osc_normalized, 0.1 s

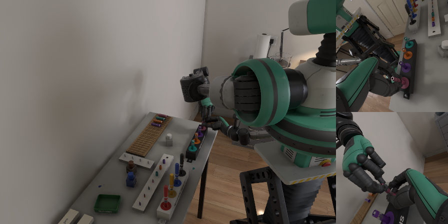R 468 162 74, 45 87 -21, 89 -46 1, 7, tips 14 34 124, 22 56 126, 4 56 125, -11 42 56, -22 41 51. L 472 165 112, 0 0 -100, 100 4 0, 11, tips 16 -34 124, 24 -60 126, 6 -61 125, -10 -41 56, -22 -42 51. Base. Camera -552 608 840, 82 -20 -54, -24 -97 0

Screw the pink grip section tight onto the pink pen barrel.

[0.000, 0.000, 0.000, 0.000, 0.000, 0.000, 1.00, 0.000, 0.000, 0.000, 0.000, 0.000, 0.000, 0.000, 0.000, 0.000, 0.000, 0.000, 0.000, 0.000, 0.000, 0.000, 0.002, 0.004, 0.000, 0.003, 0.001, 0.333, 0.57, 0.000, 0.000, 0.000, -0.001, -0.009, -0.002, 0.000, 0.000, 0.000, 0.000, 0.000, 0.000, 0.000, 0.002, 0.020, 0.000, 0.000, 0.000]
